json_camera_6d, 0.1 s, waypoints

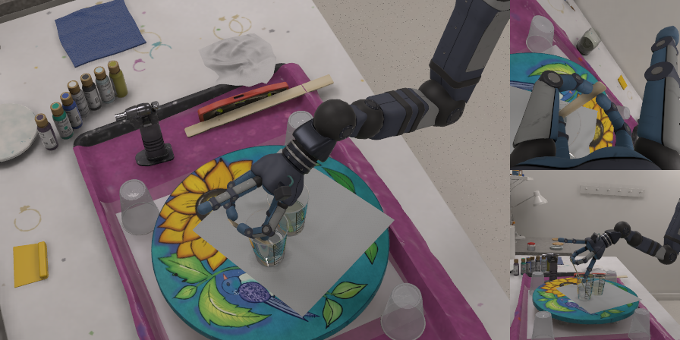R -36 95 1477, -68 71 18, -54 -65 54, 13, tips 0 -16 133, 104 0 138, 0 13 133, -102 0 139. Base. Camera 1472, -8 -60 -80
{"arm": {"position": [-0.036, 0.095, 1.477], "rotation": [-0.502, -0.270, -0.821, -0.536, -0.648, 0.541], "gripper": 0.013, "thumb": [0.000, -0.016, 0.133], "index": [0.104, 0.000, 0.138], "middle": [0.000, 0.013, 0.133], "ring": [-0.102, 0.000, 0.139]}, "base": [0.000, 0.000, 0.000]}

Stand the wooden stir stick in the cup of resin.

{"arm": {"position": [-0.035, 0.097, 1.482], "rotation": [-0.505, -0.258, -0.824, -0.532, -0.658, 0.533], "gripper": 0.000, "thumb": [0.000, -0.012, 0.131], "index": [0.104, 0.000, 0.138], "middle": [0.000, 0.007, 0.129], "ring": [-0.104, 0.000, 0.139]}, "base": [0.000, 0.000, 0.000]}
